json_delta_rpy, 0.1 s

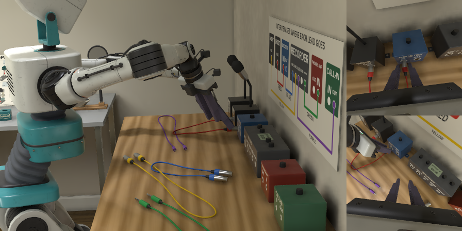R 542 -236 149, 46 11 -88, 23 -97 0, 30. L 702 -74 52, 52 -24 -82, -41 -91 1, 29. Base. Camera -215 -1595 598, 39 88 -27, 91 -42 -4

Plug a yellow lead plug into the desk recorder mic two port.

{"right": {"position": {"x": -20.3, "y": 6.6, "z": -7.1}, "rotation": {"roll": -0.2, "pitch": 0.8, "yaw": 7.3}}, "left": {"position": {"x": -6.8, "y": 11.9, "z": 13.4}, "rotation": {"roll": 0.1, "pitch": -0.5, "yaw": -0.5}}}
